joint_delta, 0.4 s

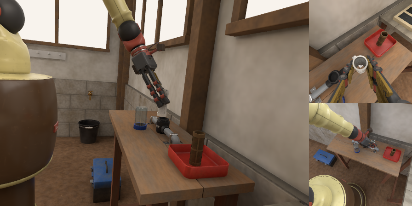R joints 2 -11 63 96 -84 19 -69, 576 -108 159, 47 -34 -82, -56 -82 2, 32. Torso joints 259. Camera 364 -792 270, 25 95 -17, 97 -24 10

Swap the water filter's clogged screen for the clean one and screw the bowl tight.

R418527497469490493497488
